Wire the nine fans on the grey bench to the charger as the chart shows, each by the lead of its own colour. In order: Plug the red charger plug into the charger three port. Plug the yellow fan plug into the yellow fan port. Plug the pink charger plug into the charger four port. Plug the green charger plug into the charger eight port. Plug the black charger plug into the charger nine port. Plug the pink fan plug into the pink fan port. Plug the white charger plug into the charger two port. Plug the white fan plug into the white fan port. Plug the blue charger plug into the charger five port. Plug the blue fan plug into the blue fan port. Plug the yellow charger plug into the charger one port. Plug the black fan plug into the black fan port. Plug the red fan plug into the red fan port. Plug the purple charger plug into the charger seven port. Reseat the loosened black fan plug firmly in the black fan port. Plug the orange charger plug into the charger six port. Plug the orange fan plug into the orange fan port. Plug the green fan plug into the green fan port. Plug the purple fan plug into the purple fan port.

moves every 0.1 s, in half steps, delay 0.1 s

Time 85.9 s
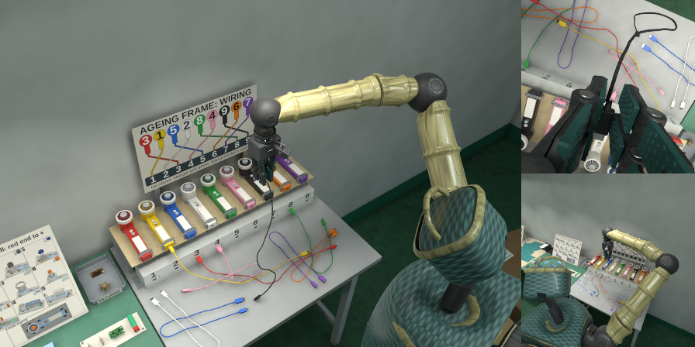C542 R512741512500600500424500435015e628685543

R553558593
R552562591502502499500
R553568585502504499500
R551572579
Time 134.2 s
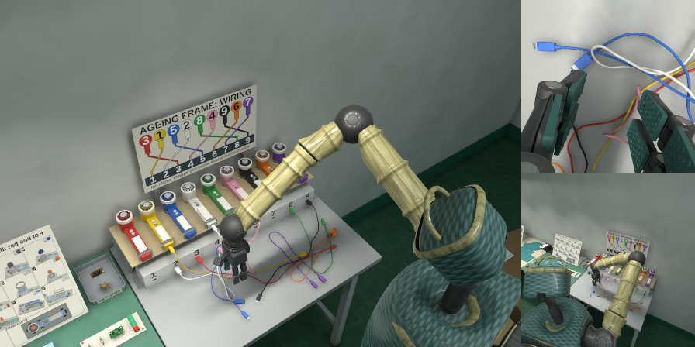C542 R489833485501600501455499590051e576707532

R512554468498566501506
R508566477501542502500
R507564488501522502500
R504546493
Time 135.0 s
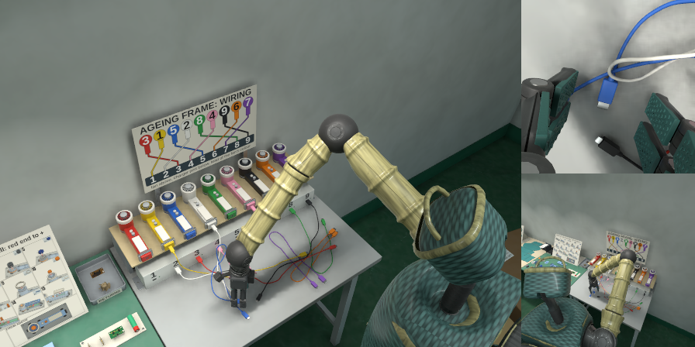C542 R493852476500600500506500600066e564709523

hold
R515506500500500500463
R527514501
R530522502500498500500
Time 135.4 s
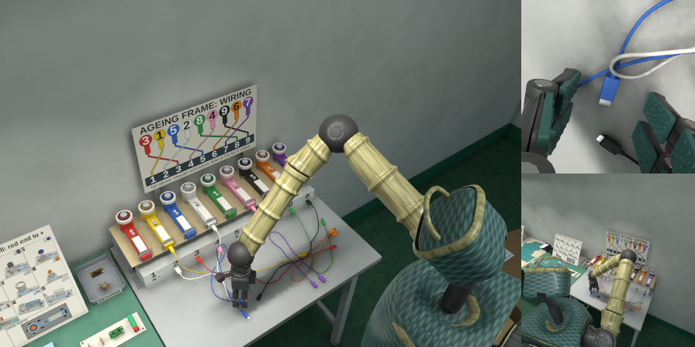C542 R496853477500600500506500600040e565709523

R525528501
R515528500
R502520499
R489510499
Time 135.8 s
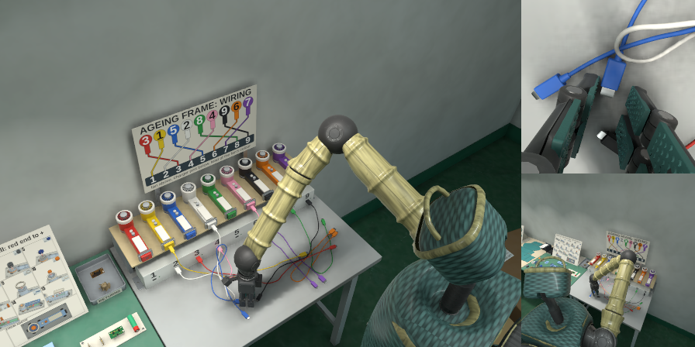C542 R499858477500600500505500600029e564710524

R482504501
R475500501
R473500501
R471498502
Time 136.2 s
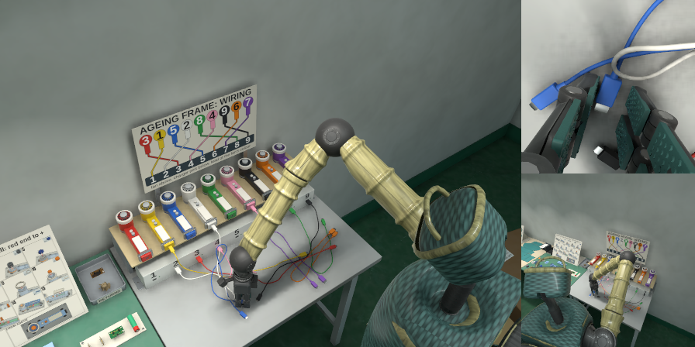C542 R494859477500600500505500600029e562714523

R473498501
R475500501
R480502502
R488500501
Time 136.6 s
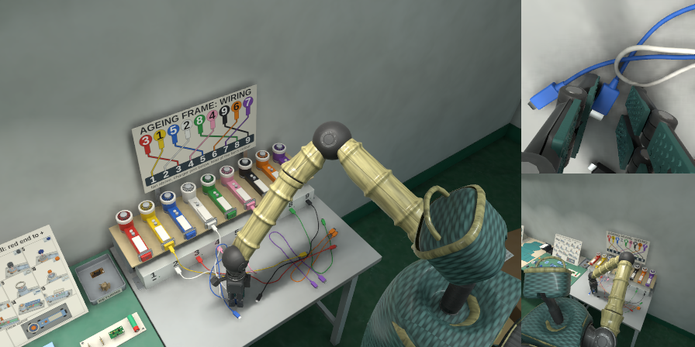C542 R489859477500600500505500600029e560716523

hold
hold
hold
hold
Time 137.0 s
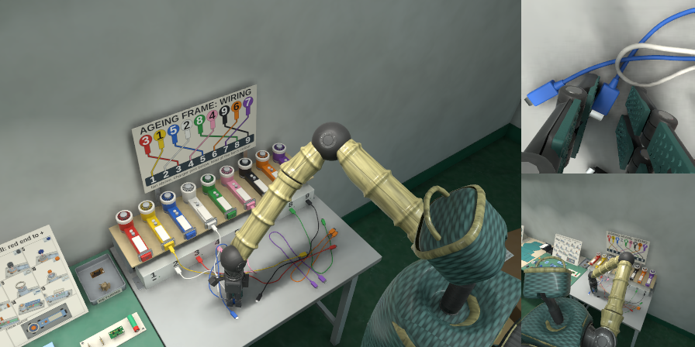C542 R488859477500600500505500600029e560716523

R495500495500506500500
R490500493500512500500
R490500494500514500500
R489500497498514501500
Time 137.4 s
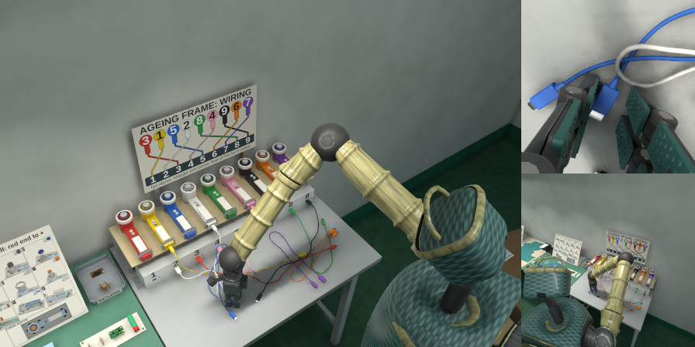C542 R487859476500600500513500599029e558716521

R488500501499514502500
R488500503501514502500
R487500504500512500500
R482500503500508500500
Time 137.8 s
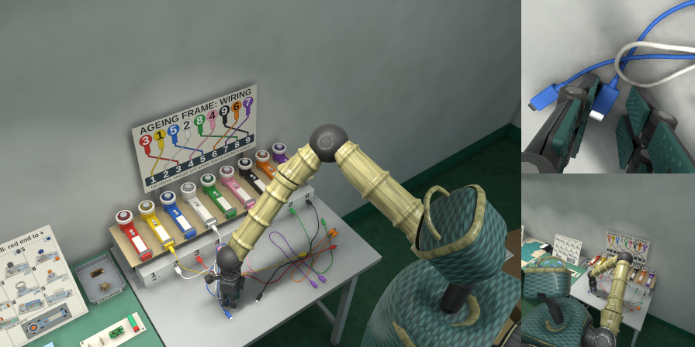C542 R484859477500600500523500597029e558717521

R481500505e492502492
R483500505
R490500501
hold
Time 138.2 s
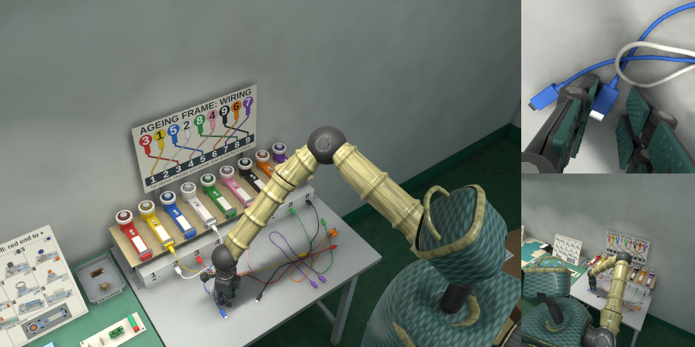C542 R481859478500600500524500597029e556717520

hold
hold
hold
hold
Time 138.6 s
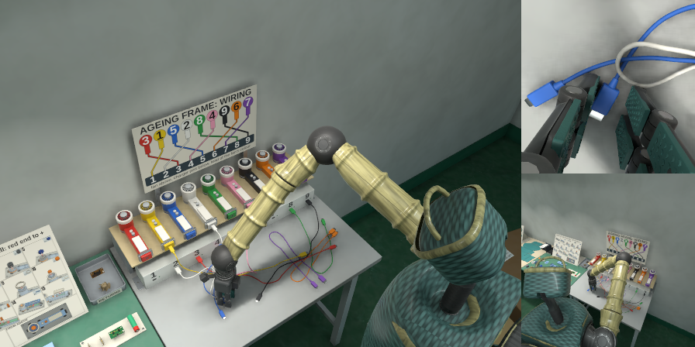C542 R481859477500600500524500597029e556718520

R500500500500500500519
hold
hold
hold
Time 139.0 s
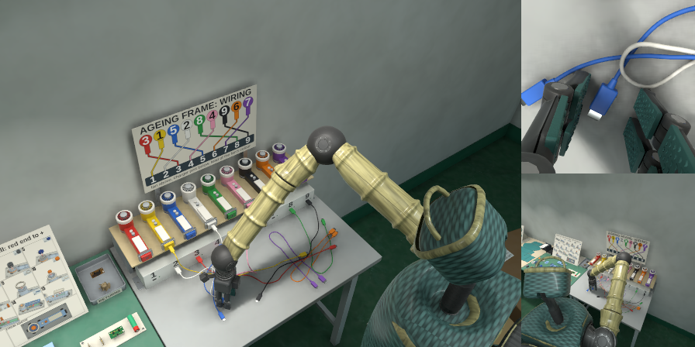C542 R481859478500600500524500597048e556718520

hold
hold
hold
hold
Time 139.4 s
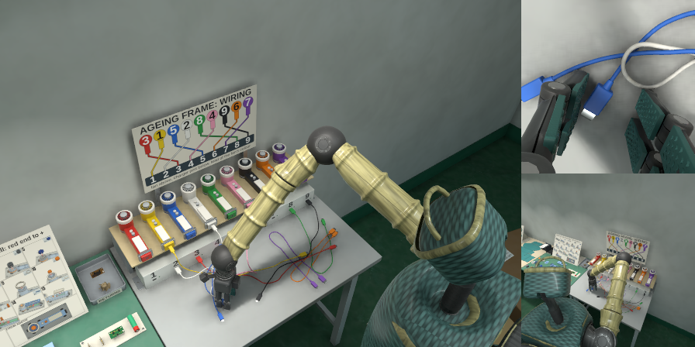C542 R481859478500600500524500597048e556718520

hold
hold
R500500500500500500460
R500500500500500500460
R500498500500500500460
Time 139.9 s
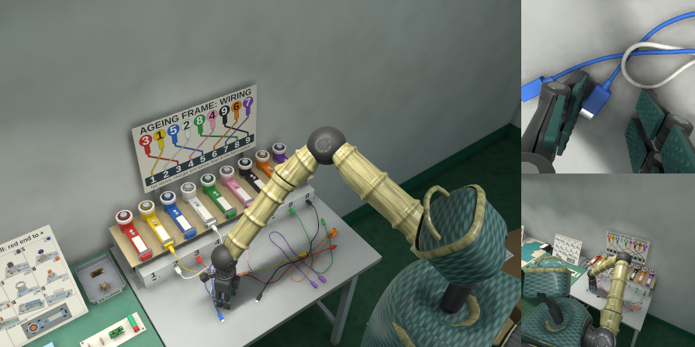C542 R481859478500600500524500597047e556718520

R500498500500500500470
hold
hold
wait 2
R512498499500494500500
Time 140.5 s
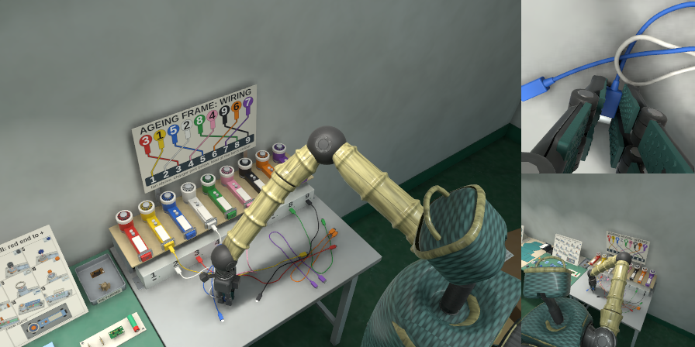C542 R481859478500600500524501597015e556718520

R526494497500488500500
R534494497502484499500
R539498497502480499500
R534504497499482498500
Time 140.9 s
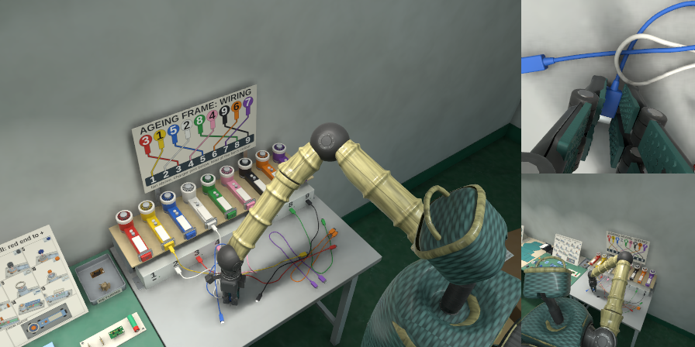C542 R487858477499600500514500599015e558715521

R526506497499488498523
R514504498
R504500499500498500500
hold
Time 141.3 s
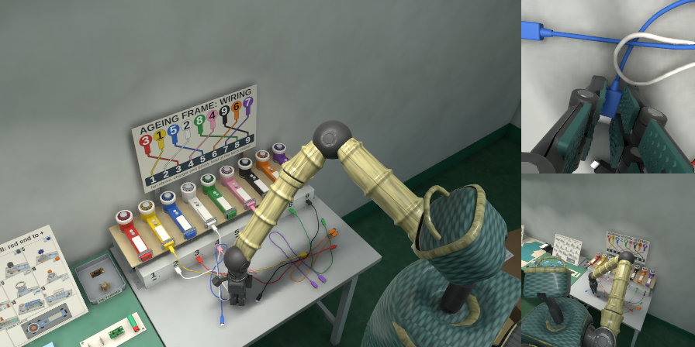C542 R491859477500600500507500600015e560714522

hold
hold
hold
hold
